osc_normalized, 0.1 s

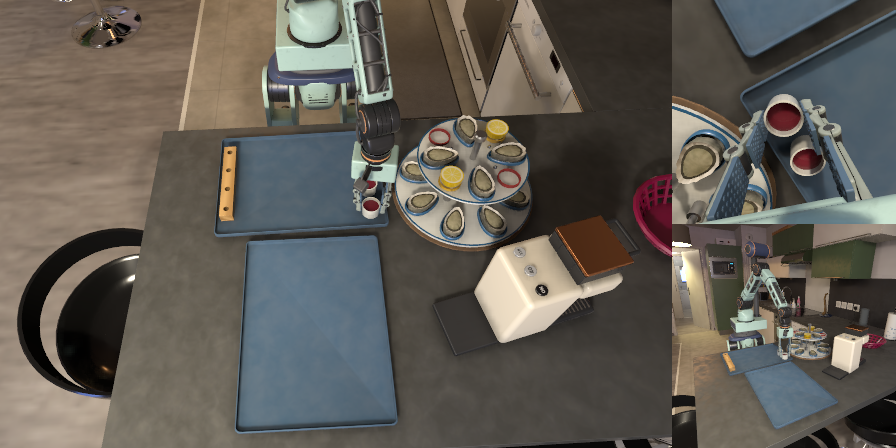R 518 118 40, 0 0 -100, -19 -98 0, 43. Base. Camera 1168 11 973, -54 2 -84, 5 100 -1

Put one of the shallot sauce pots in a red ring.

[-0.003, 0.003, 0.081, 0.000, 0.000, 0.000, 0.41, 0.000, 0.000, 0.000]
